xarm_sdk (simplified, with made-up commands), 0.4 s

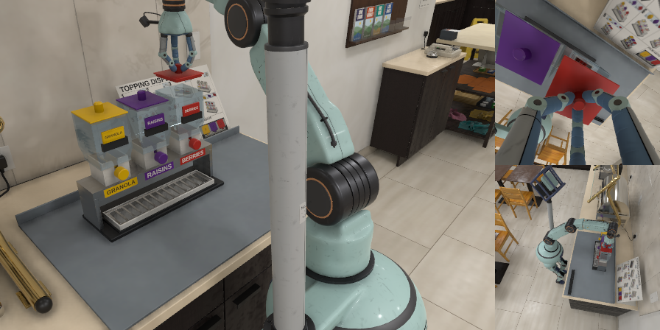R 577 -70 397, 1 1 -100, 2 -100 -1, 15, tips 0 -13 145, 14 9 146, -14 8 145. Base. Camera -340 590 698, 61 -63 -49, -71 -70 1
arm.set_servo_cartesian([577.5, -70.2, 397.4, -179.4, -0.4, 0.9])
arm.set_gripper_position(88)
arm.move_thumb(0.0, -13.0, 145.3)
arm.move_index(14.4, 8.5, 145.9)
arm.move_middle(-14.0, 8.1, 145.1)
base.move(0.0, 0.0, 0.0)

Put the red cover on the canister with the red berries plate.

arm.set_servo_cartesian([584.4, -72.4, 364.1, -179.6, -0.8, 1.1])
arm.set_gripper_position(132)
arm.move_thumb(0.0, 13.4, 128.5)
arm.move_index(-19.6, -11.5, 117.0)
arm.move_middle(18.7, -10.0, 118.4)
base.move(0.0, 0.1, 0.0)
